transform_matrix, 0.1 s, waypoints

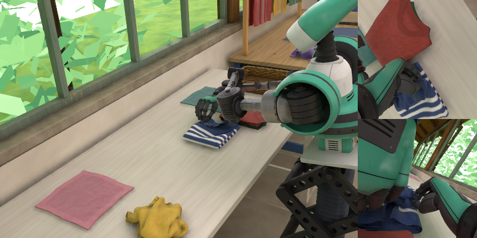R 576 -95 47, -1 67 -75, 24 73 64, 6, tips 15 38 124, 21 59 125, 4 59 125, -12 58 122, -28 61 109. L 446 -106 49, 0 67 -75, -9 74 66, 7, tips 15 -37 124, 21 -59 125, 4 -59 125, -13 -59 122, -28 -59 109. Base. Camera -257 1318 880, 51 -73 -45, -84 -54 -7
right matrix: -0.971 0.240 -0.009 0.576 0.173 0.726 0.665 -0.095 0.166 0.644 -0.746 0.047; gripper: 0.006; thumb: 0.015 0.038 0.124; index: 0.021 0.059 0.125; middle: 0.004 0.059 0.125; ring: -0.012 0.058 0.122; little: -0.028 0.061 0.109
left matrix: -0.996 -0.091 0.003 0.446 -0.065 0.743 0.666 -0.106 -0.063 0.663 -0.746 0.049; gripper: 0.007; thumb: 0.015 -0.037 0.124; index: 0.021 -0.059 0.125; middle: 0.004 -0.059 0.125; ring: -0.013 -0.059 0.122; little: -0.028 -0.059 0.109
base: 0.000 0.000 0.000

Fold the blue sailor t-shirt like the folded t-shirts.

right matrix: -0.971 0.238 -0.007 0.576 0.176 0.738 0.652 -0.099 0.160 0.632 -0.759 0.049; gripper: 0.018; thumb: 0.014 0.031 0.125; index: 0.021 0.061 0.125; middle: 0.004 0.062 0.125; ring: -0.012 0.061 0.122; little: -0.027 0.065 0.109
left matrix: -0.996 -0.087 -0.001 0.446 -0.068 0.766 0.639 -0.109 -0.055 0.636 -0.769 0.051; gripper: 0.018; thumb: 0.015 -0.031 0.125; index: 0.021 -0.062 0.125; middle: 0.004 -0.061 0.125; ring: -0.013 -0.062 0.122; little: -0.027 -0.064 0.109
base: 0.000 0.000 0.001
